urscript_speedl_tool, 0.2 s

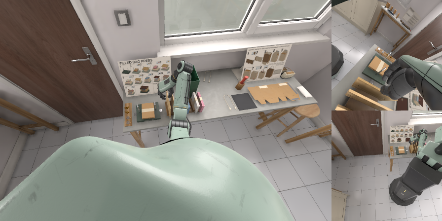R 8 714 533, 9 99 6, -99 10 -6, 14, tips 20 40 149, 31 73 150, 8 73 150, -14 48 79. Base. Head 34 60. Camera 1622, 0 86 50, 100 0 0

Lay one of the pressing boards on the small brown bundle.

speedl(in_tool([0.000, -0.045, 0.023, -0.41, -0.26, -0.37]), a=5)
rq_move(224)
set_thumb([0.000, 0.000, 0.000])
set_index([0.000, 0.000, 0.000])
set_middle([0.000, 0.000, 0.000])
set_ring([0.000, 0.000, 0.000])
set_base([0.000, 0.000, 0.00])
set_head([0.00, 0.00])
